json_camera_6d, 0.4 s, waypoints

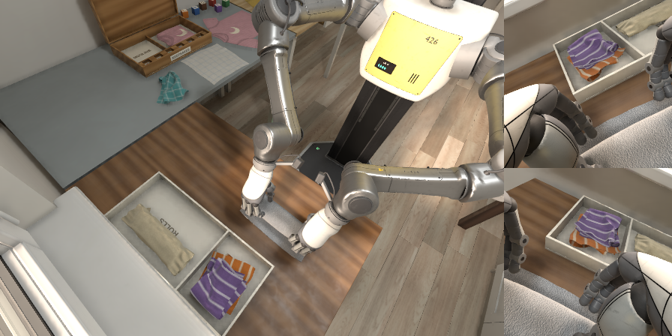R 41 115 773, 24 52 82, -64 72 -27, 34, tips 15 26 134, 25 76 135, 7 76 135, -11 76 131. L 142 187 733, -9 28 96, 63 -73 27, 33, tips 14 -26 134, 25 -75 136, 6 -76 135, -11 -76 132. Base. Camera 774, 6 -56 -83
{"right": {"position": [0.041, 0.115, 0.773], "rotation": [0.730, 0.455, -0.510, -0.639, 0.719, -0.273], "gripper": 0.034, "thumb": [0.015, 0.026, 0.134], "index": [0.025, 0.076, 0.135], "middle": [0.007, 0.076, 0.135], "ring": [-0.011, 0.076, 0.131]}, "left": {"position": [0.142, 0.187, 0.733], "rotation": [-0.772, -0.626, 0.114, 0.630, -0.728, 0.271], "gripper": 0.033, "thumb": [0.014, -0.026, 0.134], "index": [0.025, -0.075, 0.136], "middle": [0.006, -0.076, 0.135], "ring": [-0.011, -0.076, 0.132]}, "base": [0.000, 0.000, 0.000]}

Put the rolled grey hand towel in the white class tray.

{"right": {"position": [0.053, 0.104, 0.779], "rotation": [0.761, 0.415, -0.499, -0.637, 0.622, -0.455], "gripper": 0.042, "thumb": [0.014, 0.022, 0.134], "index": [0.025, 0.080, 0.135], "middle": [0.007, 0.081, 0.135], "ring": [-0.011, 0.080, 0.131]}, "left": {"position": [0.152, 0.176, 0.740], "rotation": [-0.742, -0.659, 0.126, 0.633, -0.626, 0.455], "gripper": 0.041, "thumb": [0.014, -0.023, 0.134], "index": [0.025, -0.079, 0.136], "middle": [0.006, -0.079, 0.135], "ring": [-0.011, -0.079, 0.132]}, "base": [0.000, 0.000, 0.000]}
